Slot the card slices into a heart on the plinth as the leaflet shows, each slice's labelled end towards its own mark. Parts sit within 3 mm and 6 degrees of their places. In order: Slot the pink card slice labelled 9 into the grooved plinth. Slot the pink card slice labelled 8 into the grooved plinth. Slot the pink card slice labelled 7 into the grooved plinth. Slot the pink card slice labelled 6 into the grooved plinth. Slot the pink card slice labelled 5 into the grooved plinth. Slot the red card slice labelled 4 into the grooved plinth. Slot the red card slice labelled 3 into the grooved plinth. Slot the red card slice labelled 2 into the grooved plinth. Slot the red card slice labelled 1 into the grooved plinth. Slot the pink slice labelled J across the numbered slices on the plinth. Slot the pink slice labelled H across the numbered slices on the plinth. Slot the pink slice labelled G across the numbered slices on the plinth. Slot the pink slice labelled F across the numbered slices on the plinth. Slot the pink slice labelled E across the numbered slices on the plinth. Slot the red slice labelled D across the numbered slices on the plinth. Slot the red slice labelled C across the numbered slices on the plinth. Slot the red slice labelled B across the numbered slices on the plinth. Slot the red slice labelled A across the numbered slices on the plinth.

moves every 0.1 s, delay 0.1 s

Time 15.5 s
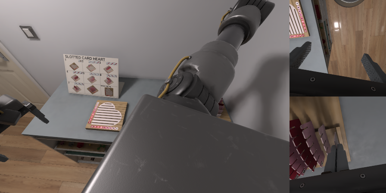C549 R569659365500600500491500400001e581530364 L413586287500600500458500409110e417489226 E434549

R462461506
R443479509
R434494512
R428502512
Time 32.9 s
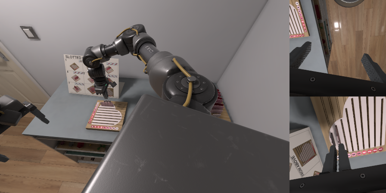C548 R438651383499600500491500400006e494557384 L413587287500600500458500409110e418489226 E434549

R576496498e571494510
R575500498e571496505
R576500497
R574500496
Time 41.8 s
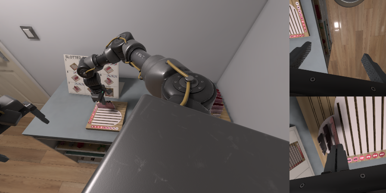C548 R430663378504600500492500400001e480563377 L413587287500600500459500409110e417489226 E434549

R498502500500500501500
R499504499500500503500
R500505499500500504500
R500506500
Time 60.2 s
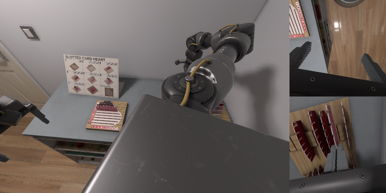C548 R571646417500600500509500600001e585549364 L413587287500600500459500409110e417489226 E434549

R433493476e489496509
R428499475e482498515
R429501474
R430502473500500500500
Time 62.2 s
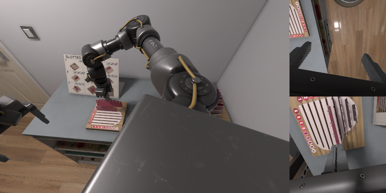C548 R440643369501600500509500600001e494550384 L413587287500600500459500409110e418489226 E434549

hold
hold
hold
hold
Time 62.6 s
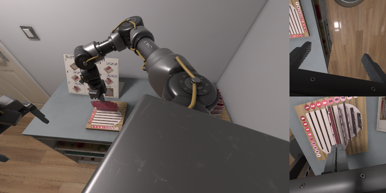C548 R435643367500600500509500600001e488550382 L413587287500600500458500409110e417489226 E434549

R500509500
R500518500500500498500
R500529500500500497500
R500534500500500497500
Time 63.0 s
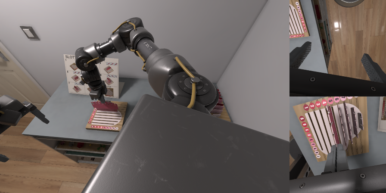C548 R435646367501600500509500600001e488552382 L413587287500600500459500409110e417489226 E434549

R500532500
R501524500
R500512499
hold
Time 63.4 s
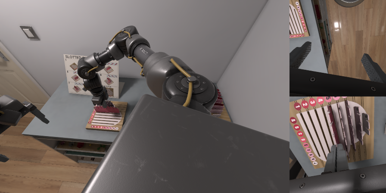C548 R435658367504600500509500600001e484559380 L413587287500600500459500409110e417489226 E434549

hold
hold
hold
R500501500
R500503500
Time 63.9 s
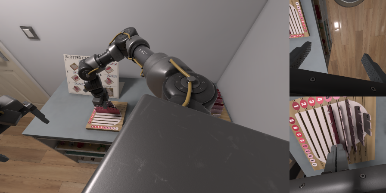C548 R435659367504600500509500600001e484560380 L413587287500600500459500409110e417489226 E434549

R500505500
R500505500
R499504500
R498504500
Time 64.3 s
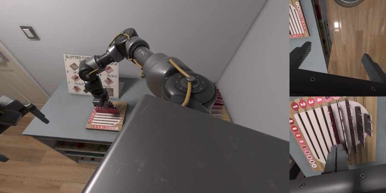C548 R435661367504600500509500600001e483561380 L413587287500600500459500409110e417489226 E434549

R498504500
R500500500
R499500500
hold
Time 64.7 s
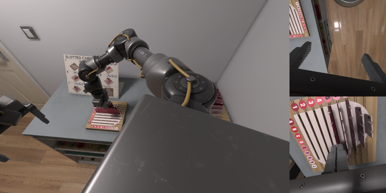C548 R435661367504600500509500600001e482561379 L413587287500600500459500409110e417489226 E434549

hold
hold
hold
R498490500500500502500
R498478500500500504500
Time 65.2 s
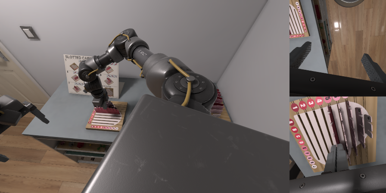C548 R435661367504600500509500600001e483561379 L413587287500600500458500409110e417489226 E434549

R499461500
R503450500
R514448505e520466508 Le500500500
R529457510e533467511
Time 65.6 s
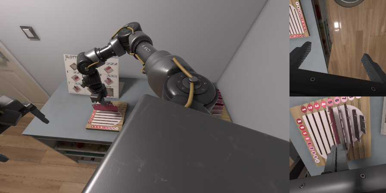C549 R434648367500600500509500600001e488554382 L413587287500600500458500409110e417489226 E434549

R547474517e548478513
R559490521
R566499524
R567502524
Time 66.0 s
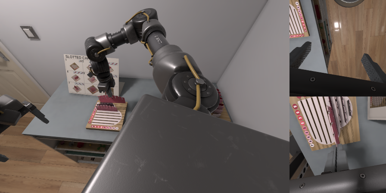C548 R450636373500600500509500600001e505545387 L413586287500600500459500409110e417489226 E434549

R565502523
R565503523
R565502522
R565502523
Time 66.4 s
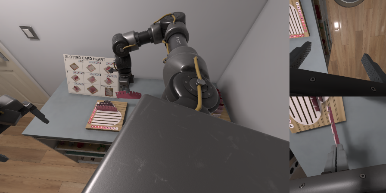C548 R476637383500600500509500600001e533548387 L413586287500600500458500409110e417489226 E434549

R566503524
R565503524
R564503522e554507478
R565503522e549499476
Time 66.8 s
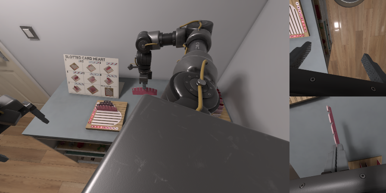C548 R502638392500600500509500600001e558553381 L413586287500600500458500409110e417489226 E434549

R565502522e542489476 Le499500501
R565502523e535480478 Le499501500
R565502523e528473480
R565502525e523475482
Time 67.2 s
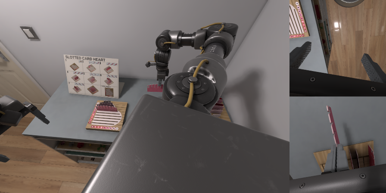C548 R527640401500600500509500600001e575551371 L413587287500600500458500409110e417490226 E434549

R565501524e519483484
R564502524e515492487
R562502522
R558503520
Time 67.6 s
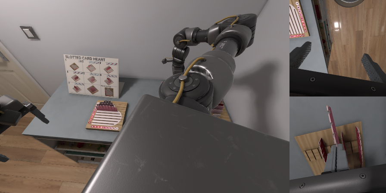C548 R553640410500600500509500600001e583543365 L413587287500600500459500409110e417489226 E434549

R546501516
R533500512
R517500506
hold
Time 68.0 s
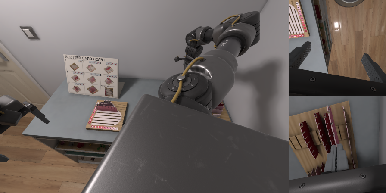C548 R572641417500600500509500600001e584542364 L413587287500600500459500409110e417489226 E434549

hold
hold
R500499500
R500501500
R500509500
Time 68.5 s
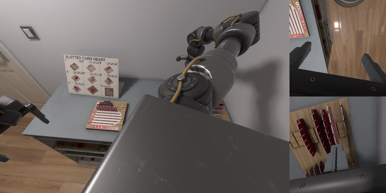C548 R573641418500600500509500600001e584542364 L413587287500600500459500409110e417489226 E434549

R500518500
R500529500
R500535500e490517509
R500532500e491518507
